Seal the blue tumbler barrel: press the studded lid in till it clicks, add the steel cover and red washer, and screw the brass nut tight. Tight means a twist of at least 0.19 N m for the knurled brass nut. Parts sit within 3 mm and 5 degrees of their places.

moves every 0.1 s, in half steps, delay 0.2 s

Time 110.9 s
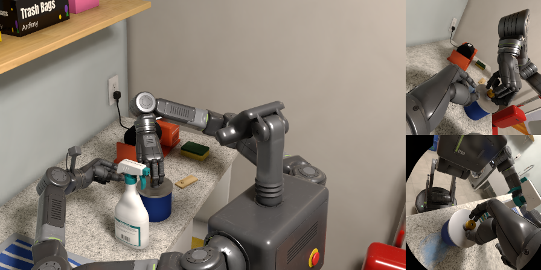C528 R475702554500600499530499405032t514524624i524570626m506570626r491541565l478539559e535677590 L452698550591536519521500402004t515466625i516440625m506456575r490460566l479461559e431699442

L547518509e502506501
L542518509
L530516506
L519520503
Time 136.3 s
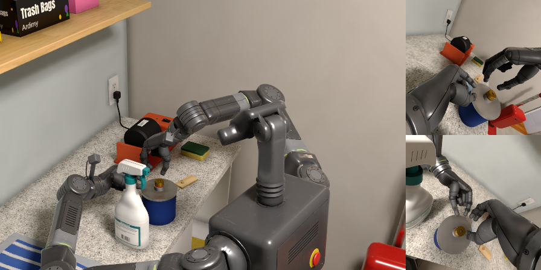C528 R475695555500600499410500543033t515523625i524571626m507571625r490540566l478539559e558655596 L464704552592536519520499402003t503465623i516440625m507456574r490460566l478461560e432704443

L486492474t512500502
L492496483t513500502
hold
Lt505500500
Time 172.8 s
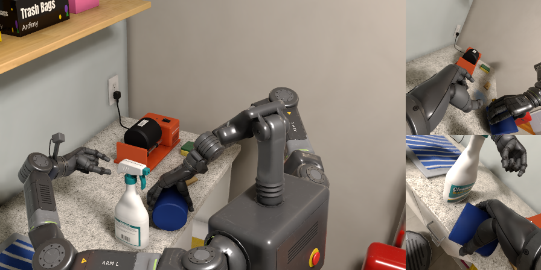C528 R488720542500599483400500501096t515485622i521604624m504603625r488603622l472606601e573659600 L439692553589541519520500402033t515486624i515421625m507456574r490460566l479461560e431693451

Rt501519504i499481504m500494500r500497501l500499501
Rt502532504i499475504m500492500r500496501l500498501
Rt502534505i499478504m500493501r500496501l500497502
Rt503532505i499481503m500495501r500498500
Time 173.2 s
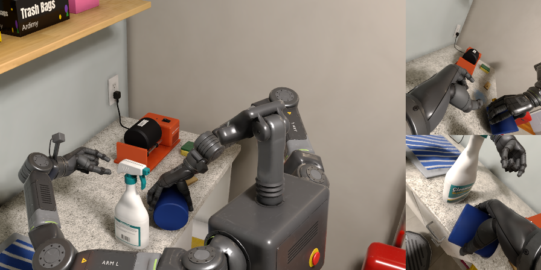C528 R487720542499598483400499501096t514486622i521604625m504601625r487602622l472607601e573659600 L439692553589541519520500402033t515486624i515421625m507456574r490460566l479461560e431693451

Rt503529505i499482503m500496501r500499500l499500500
Rt503528505i499483503l500499500
Rt503529505i499482503m500496500l500498501
Rt503530505i499482503l499498501
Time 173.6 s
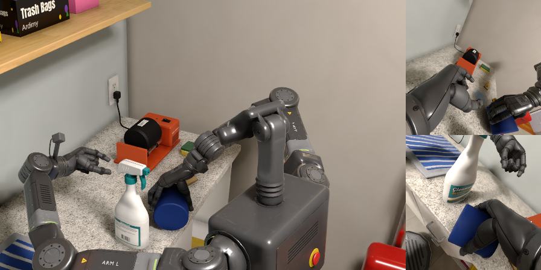C528 R488720542499598483400499501096t514485622i521603625m504600626r487600622l472604602e573659600 L439692553589541519520500402033t515486624i515421625m507456574r490460566l479461560e431693451

hold
hold
Rt502534505i500480503m500495500r500498500l499499501
R502500497498498499500t502536505i500480503
R501496498498496499500i500480503r500498500
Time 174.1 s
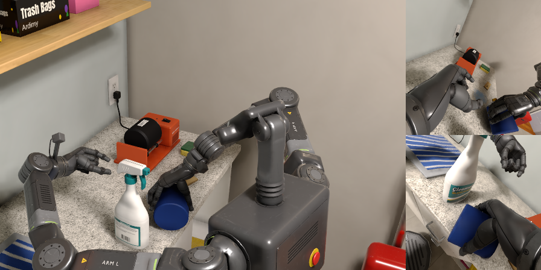C528 R488720542499599483400499501096t515485622i521603625m504600626r487600622l472601604e573659600 L439692553589541519520500402033t515486624i515421625m507456574r490460566l479461560e431693451

R498494499500494500500i499480503r500498500l499501500
R496490499500494500500
R496488499500494500500
R493488503502492501500
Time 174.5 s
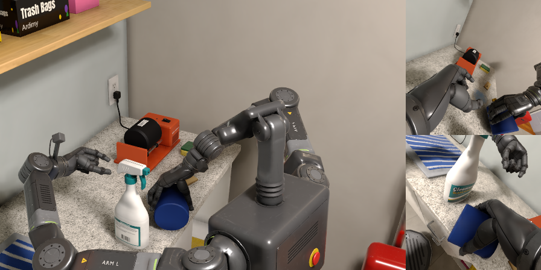C528 R488720542500598483400500498096t516485622i521603625m504599626r487599622l472601604e573659600 L439692553589541519520500402033t515486624i515421625m507456574r490460566l479461560e431693451

R493488507502490501500
R490488515502488501500r500497500l500498501
R489490519500484500500
R487486523502482501500
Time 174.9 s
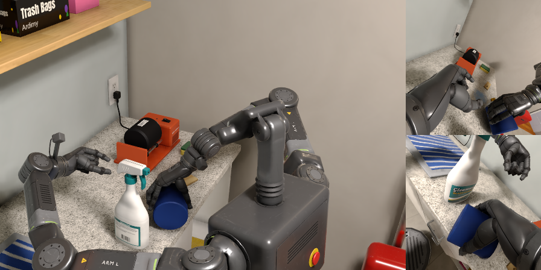C528 R486719543502599483400500492096t516485622i520602625m504599626r487599622l472601604e573659600 L439691553589541519520500402033t515486624i515421625m507456574r490460566l479461560e431693451

R484484523501480503500t500536504i501481502l500498501
R483486525502480501500
R483492525500480500500t499536504i501484502r500496501l500498501
R484492523502480501500t498533503i500483502m500492500r500494501
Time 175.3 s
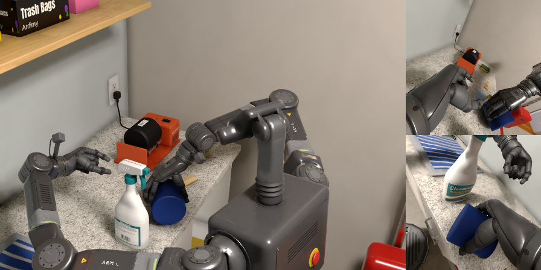C528 R483718548503599484402500480096t516486622i520600626m504600626r487599622l472598606e573661601 L439691553589541519520500402033t515486624i515421625m507456574r490460566l479461560e431693451

R486494524502480501500
R486492524502480501500e486508500
R486492524502482501500
R488492518502484501500
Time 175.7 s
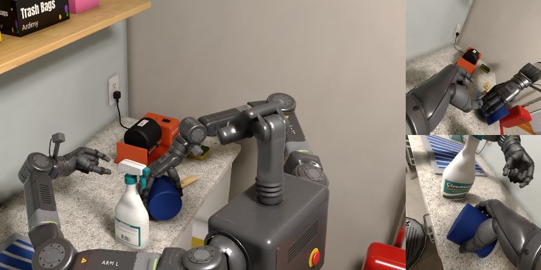C528 R480717553505599485406500466096t517489623i520601625m504601625r487600622l472597606e571665602 L439692553589541519520500402033t515486624i515421625m507456574r490460566l479461560e431693451

R491492513500488500500t497532503i501482503r501494501
R494492508500492500500
R498492506502496501500
R499492502502498501500
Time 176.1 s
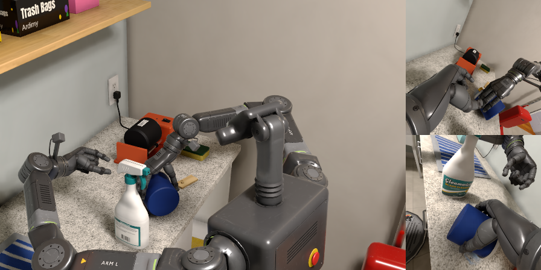C528 R478717557507599486410500456096t516489623i520601625m504601625r487600622l472597606e569667602 L439692553589541519520500402033t515486624i515421625m507456574r490460566l479461560e431694451

hold
R501492498t496532503m501491501
hold
hold
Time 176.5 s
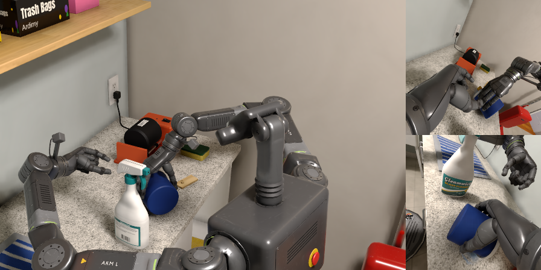C528 R477717559507599486411500454096t516489623i521601625m504601625r487600622l472597606e568667602 L439691553589541519520500402033t515486624i515421625m507456574r490460566l479461560e431694451

hold
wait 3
R501488496506498502500
R502484494509494504500
R502482494512492508500
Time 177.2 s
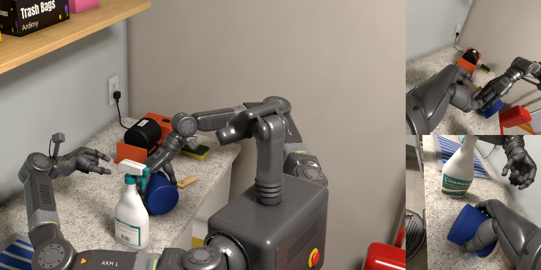C528 R477717559507599486411500454096t515489623i521601625m504601626r487600622l472597606e568667602 L439692553589541519520500402033t515486624i515421625m507456574r490460566l479461560e431694451

R502480497513492509500t499531503i500483503m500491500
R502480497516492508500
R503482495518492509500
R503486495517492511500
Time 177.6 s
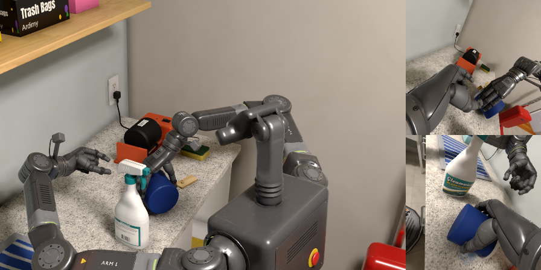C528 R477716559504600493413500450096t514489623i521601625m504601626r488601622l472597606e568666602 L439692553589541519520500402033t515486624i515421625m507456574r490460566l479461560e431694451

R503486495517490511500
R503486495518490512500e504488498
R504486493520490513500e505482496
R504488493520490513500e507484497
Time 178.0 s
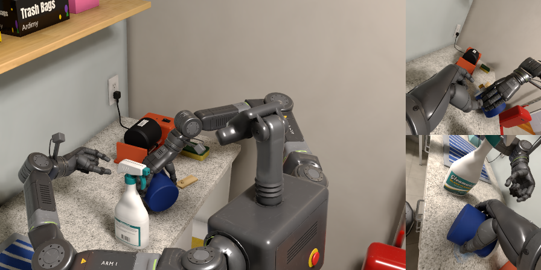C528 R477714558497600505417500445096t515489623i521601625m504601626r488600622l472597606e569664601 L439692553589541519520500402033t515486624i515421625m507456574r490460566l479461560e431694451

R503488495519488515500e510490499
R505490496519488515500
R505490496521488516500
R505492496521488516500
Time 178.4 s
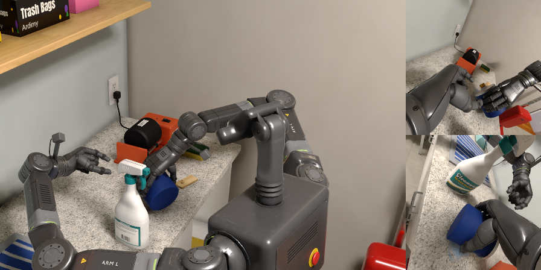C528 R477713558487598517421500438096t516489623i521601625m505601626r488600622l472596606e571661601 L439692553589541519520500402033t515486624i515421625m507456574r490460566l479461560e431694451

R506498494519488518500t502527502i499481499m500491499r500498500l500498501
R505506496519488518500t505513501i499484499l500499501
R507508497519486518500t504505501i500489499m500498500r500501499
R507512497518486517500t501500500i501494500m500503500l500499500
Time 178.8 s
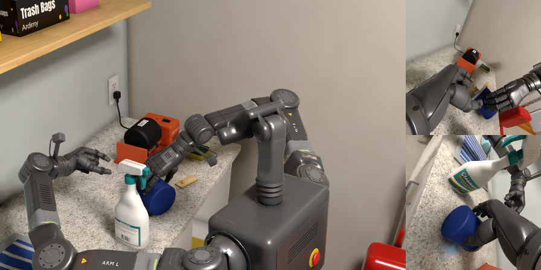C528 R477711558473592529427500432071t512507626i521594627m504592626r488594623l472595607e573660601 L439691552589541519520500402033t515486624i515421625m507456574r490460566l479461560e431694451

R506512499518486517500t499496499i501497500m500505500l500499500
R506514499518486517500t497498499l500499501
R506514499518488519500t497498499i502499500l499500500e516518506
R506516499518488519500t498498499i502500500e517518507
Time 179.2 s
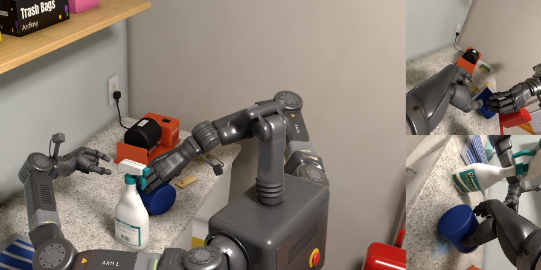C528 R477711558457582538433500425075t516502626i520591625m505592625r488595622l473590609e577663602 L439692553589541519520500402033t515486624i515421625m507456574r490460566l479461560e431694451

R506516502517486518500t500497500m500501500
R506516502517486518500i501499500
R504516501516488520500t501499500
R504518501514488519500t501499500
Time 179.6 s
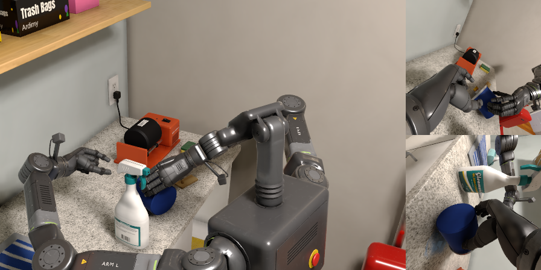C528 R476712558442570543441500420082t513497625i521594625m504594625r488595622l472590609e580666603 L439692553589541519520500402033t515486624i515421625m507456574r490460566l479461560e431694451

R505518503514488519500
R504520505514488519500i501497501
R502522504512490518500
R502522504511494517500m500501500 L503498499
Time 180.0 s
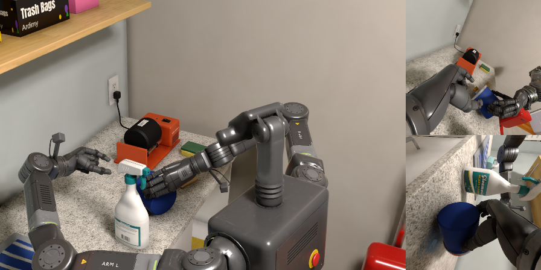C528 R476713558429555543448500415087t513493624i520595624m504594625r488595622l472590609e584674604 L439691552589541519520500402033t515486624i515421625m507456574r490460566l479461560e431694451

R502524504511496517500
R501524503511498517500t503507502i502494501m499500500
R499526502511500517500t504509502i502494501
R498530503510500514500t505514503i503492501m500498500r500499500
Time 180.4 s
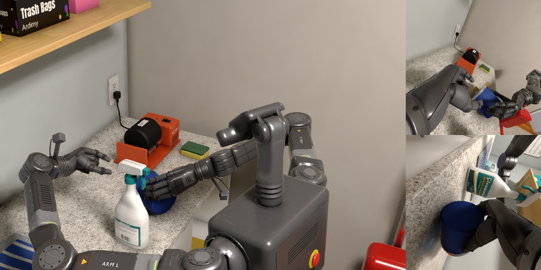C528 R476714559421543543452500412091t511490623i519597625m504595625r488595622l472590609e588682604 L439691552589541519520500402033t515486624i515421625m507456574r490460566l479461560e431694451

R498534506508500513500t505523504i503486502m500495500r500498500
R500536507509500511500t507526504i504484502
R501538510508500510500t508519504i504486502m500498500r500498500
R501540510507500507500t510514504i505488503m501501501
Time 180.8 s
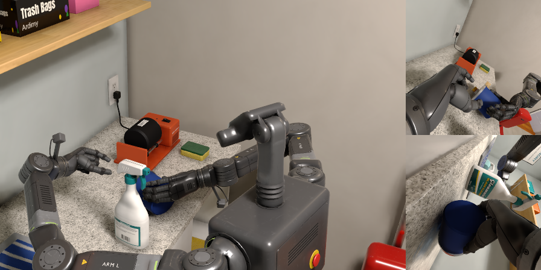C528 R475715558415527545453500412090t506491623i516598624m504593625r488595622l472590609e590691603 L440691552589541519520500402033t515486624i515421625m507456574r490460566l479461560e431694451

R499544512507500507500t511510503i506490502m501502500
Rt511508503i506491503
Rt511507503m501501500
Rt511507503i507490503
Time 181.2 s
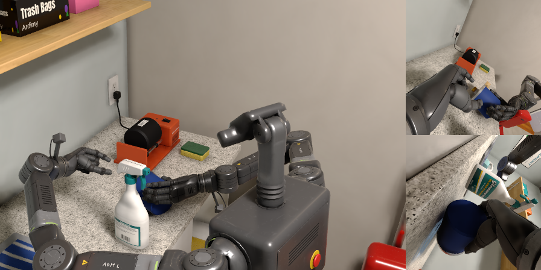C528 R475716558413517546453500412090t504492622i515600623m503593625r488593622l472590609e591697602 L440691552589541519520501402033t515486624i515421625m507456574r490460566l479461560e431694451

Rt511506503i507489503m501500500
Ri507489503m501500500
R494532508t512507504
Ri505488503
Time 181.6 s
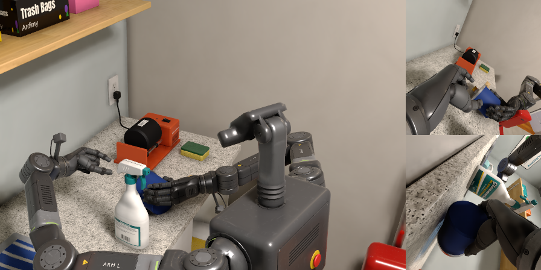C528 R476717558413517546454500411096t503488621i516603622m503595625r488593622l472590609e592697602 L440691552589541519520501402033t515486624i515421625m507456574r490460566l479461560e431694451

R494528508
R494522506t511512505
R495514504t510522506i504481504m501497500r500499500
R496508502t509534506i504475504m501493500r500497500
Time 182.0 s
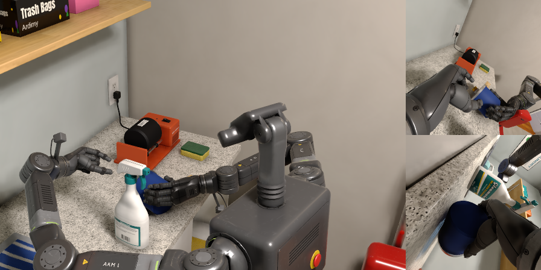C528 R476717558413517546454501411096t504485621i516604622m503595625r488593622l472590609e592697602 L440691552589541519520501402033t515486624i515421625m507456574r490460566l479461560e431694451

R497504501t508541504i503471503m500491500r500496500
R498498499t508531505i502476504m500496500
R500498500t503514504i500489503m500501500r499500500
R501494498t499499500i498502500m500503500r500502500
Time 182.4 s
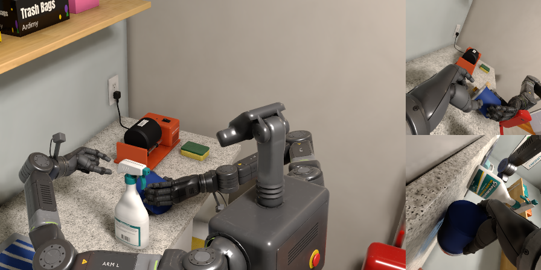C528 R476716558413518546453501412092t507490622i520603622m504590625r488590622l472590609e592697602 L440691553589541519520500402033t515486624i515421625m507456574r490460566l479461560e431694451

R502492497t499496499i498504499m500504500r500504500l500501500
R502490497t499495498i498504499m500504500r501504500l500502499
R502492497i499503500m500504500r500504500l500503499
R502494497t504495498i501505500m500512500r500510500l500508496
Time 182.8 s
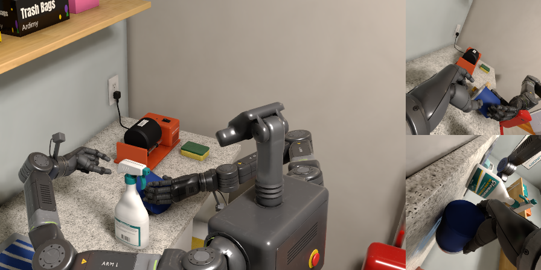C528 R476715558413517547453501412093t507490623i519604623m504591625r488591622l472591609e591696603 L439691553589541519520500402033t515486624i515421625m507456574r490460566l479461560e431694451

Rt506491496i502506498m500517498r500517498l499517491
Rt506489494i502509495m500519494r500520494l499520488
Rt502491495m500513494r500513495
Rt502497498r500508496
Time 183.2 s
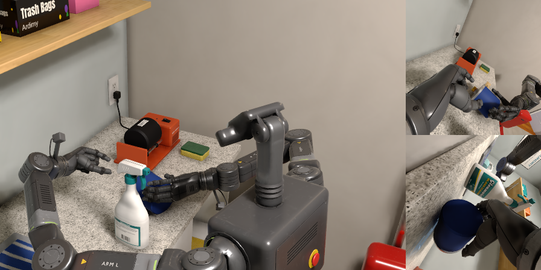C528 R476713558413517547453501412096t510483620i520610622m504604625r488603622l473598606e591695603 L439691553589541519520500402033t515486624i515421625m507456574r490460566l479461560e431694451

Rt502501500l500504497
Rt504502501
Rt502501501
R501500498t500500501
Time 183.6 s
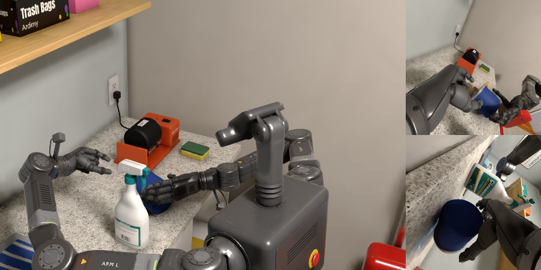C528 R476713558413517547453501412096t514476616i521617617m504616619r488617616l472612597e592695603 L439691553589541519520500402033t515486624i515421625m507456574r490460566l479461560e431694451

Rt499500500
hold
hold
R500488500498502496500t499494496i500505496m500506495r500505495l499505495
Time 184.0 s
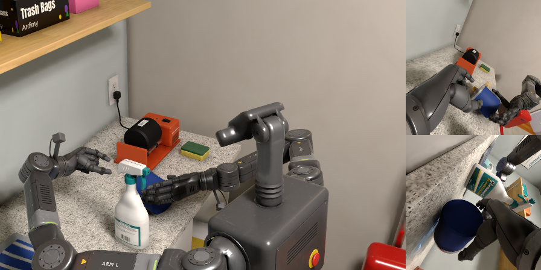C528 R476714558413517547453501412096t515477617i521617617m504617619r488618616l472614595e592695603 L439691553589541519520500402033t515486624i515421625m507456574r490460566l479461560e431694451

R500472500494506491500t497489492i500511492m500512491r500507494l498509491
R501452503488510485500t499490492i500510492r500508494
R503440507484514480500t501494495r500507494e482422505
R503448507479518477500t502498497l499503496
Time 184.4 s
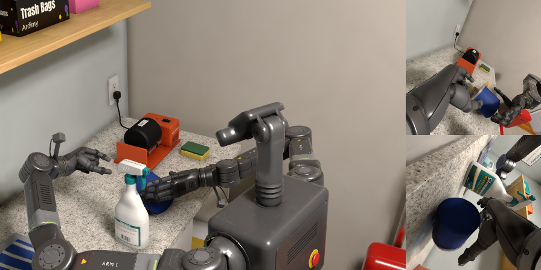C528 R476710559415522548450500413096t514469612i521624612m504625613r488623611l471619590e591693603 L439691553589541519520500402033t515486624i515421625m507456574r490460566l479461560e431694451

R502466504478520476500t501499499
R499480504477522477500
R498478506476522479500
R500478507474522478500
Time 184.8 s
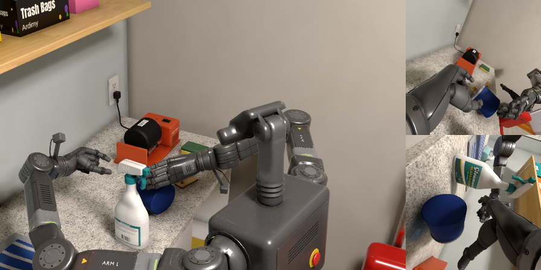C528 R477702560427542554440497420096t515466608i521628609m504629610r488628606l470622587e586679604 L440692553589541519520500402033t515486624i515421625m507456574r490460566l479461560e431694451

R502480508476522479500
R500480507476522479500
R501480510476522479500
R499480512477522477500
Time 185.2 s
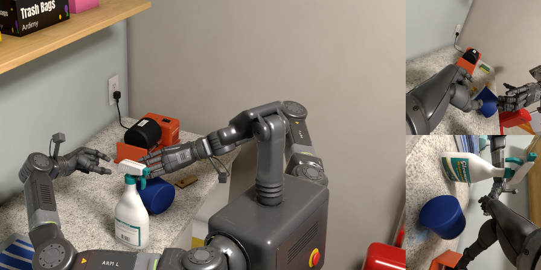C528 R477699562444562555427494432096t515465608i521628609m504629610r488629606l470621588e581671603 L439692553589541519520500402033t515486624i515421625m507456574r490460566l479461560e431694451

R499480512477524477500
R498482511476524479500
R498484511476522479500e481474492
R498486511478524483500
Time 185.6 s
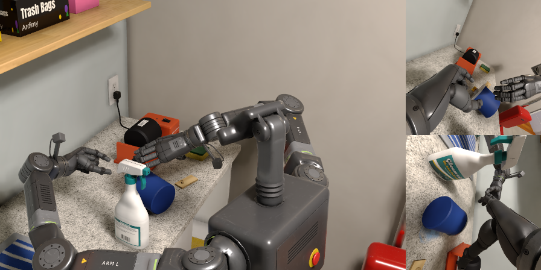C528 R477696565461577551417496444096t515465608i521628609m504629610r488629606l470621588e576665602 L439692553589541519520500402033t515486624i515421625m507456574r490460566l479461560e431694451

R498488511480528487500
R497492508484532492500
R497494505488536497500
R498496503488538499500
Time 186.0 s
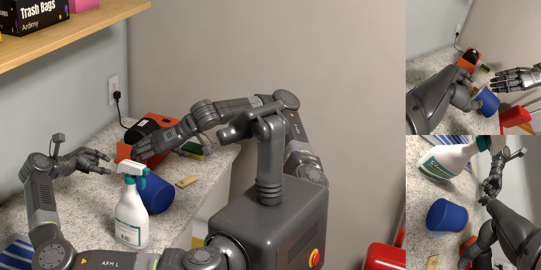C528 R477694567482589542407499463096t515465608i521628609m504629610r488629606l470621588e572661601 L439692553589541519520500402033t515486624i515421625m507456574r490460566l479461560e431694451

R498496503490538501500
R498496503490538501500
R498498503490538501500
R498498506488538499500e476484489
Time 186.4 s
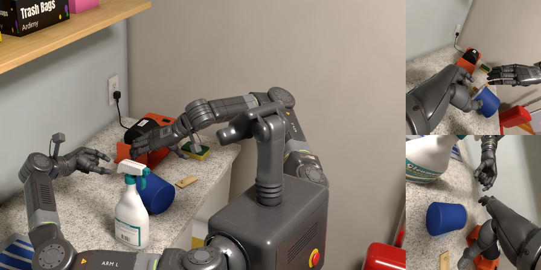C528 R477694568494592538401498489096t515465608i521628609m504629610r488629606l470621588e568658600 L439691553589541519520500402033t515486624i515421625m507456574r490460566l479461560e431694451

R498498506488536499500
R498496506488538499500
R498496503488538499500
R497496505489538498500
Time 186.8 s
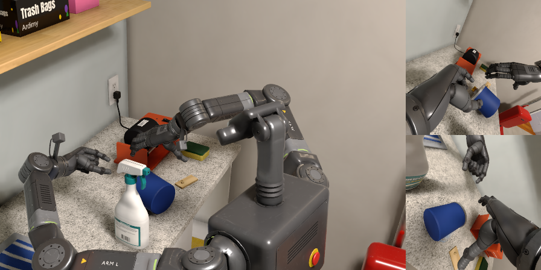C528 R477694569503595530401498516096t515465608i521628609m504629610r488629606l470621588e564656598 L439691553589541519520500402033t515486624i515421625m507456574r490460566l479461560e431694451

R497498505491536499500
R498498506490538501500
R499498504488538499500
R499498504488538499500e482490491
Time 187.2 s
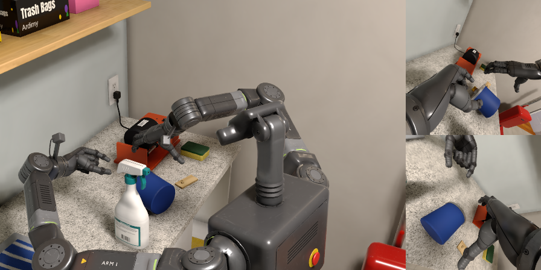C528 R476694570511597521409501542096t515465608i521628609m504629610r488629606l470621588e558654596 L439692553589541519520500402033t515486624i515421625m507456574r490460566l479461560e431694451

R499500504488536499500
R499498504490538501500
R499500504489538498500
R499500504489536498500
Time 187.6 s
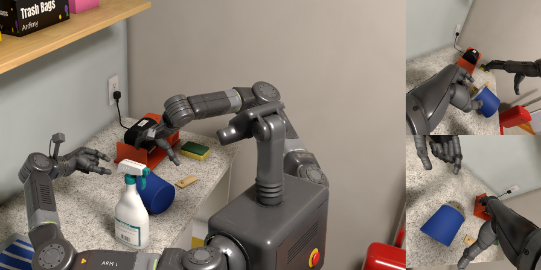C528 R476694571515599508424506564096t515465608i521628609m504629610r488629606l470621588e555652594 L439692553589541519520500402033t515486624i515421625m507456574r490460566l479461560e431694451

R501500506488538499500
R501500506490538501500
R501502506490538501500e486498493
R499502504490536501500e486488488
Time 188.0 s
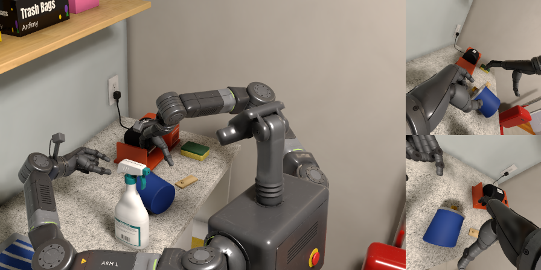C528 R475694571516599496444512582096t515465608i521628609m504629610r488629606l470621588e551652592 L439692553589541519520500402033t515486624i515421625m507456574r490460566l479461560e431694451

R499502504490536501500e490480486
R499504504490538501500
R501506506489538502500e491492492
R502508504489538502500e497484491
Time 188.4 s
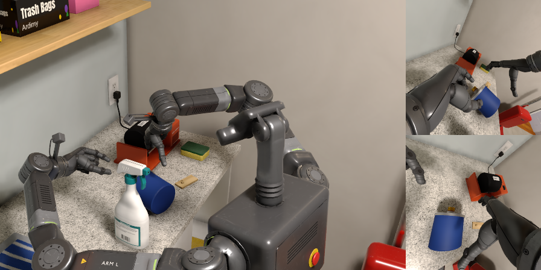C528 R475695572514598485467519593096t515465608i521628609m504629610r488629606l470621588e548650590 L439692553589541519520500402033t515486624i515421625m507456574r490460566l479461560e431694451

R501506503489538502500e495484489
R501506503490538501500
R501510503490538501500
R501508503490538501500
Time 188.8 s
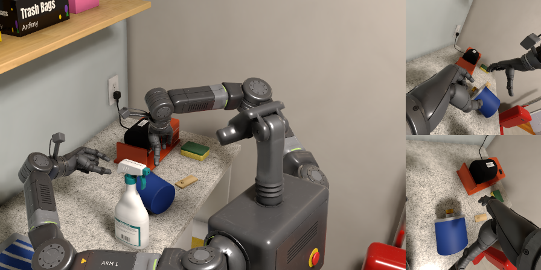C528 R474697573506596474494526596096t515465608i521628609m504629610r488629606l470621588e548647589 L439691552589541519520500402033t515486624i515421625m507456574r490460566l479461560e431694451

R502508501490536501500e498496496
R503508502489538502500e497484491
R503506502489538502500
R503506502490538501500
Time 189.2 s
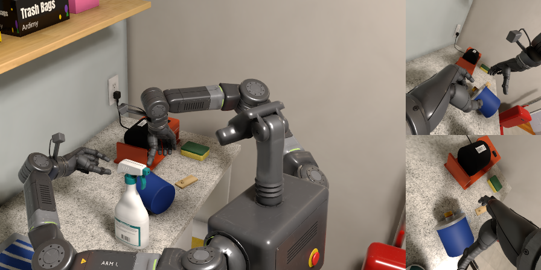C528 R474699573498594467519533592096t515465608i521628609m504629610r488629606l470621588e546648588 L439692553589541519520500402033t515486624i515421625m507456574r490460566l479461560e431694451

R502508501490536501500
R501508503490536501500
R503508502490536501500
R504506501492532502500
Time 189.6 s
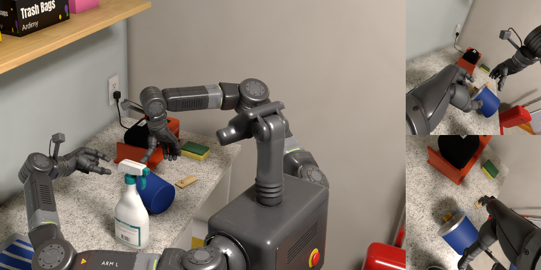C528 R473701573488591462543540581096t515465608i521628609m504629610r488629606l470621588e546648588 L439692553589541519520500402033t515486624i515421625m507456574r490460566l479461560e431694451

R503504499493526503500
R501502498494516501500
R503500499497510501500
R503500499
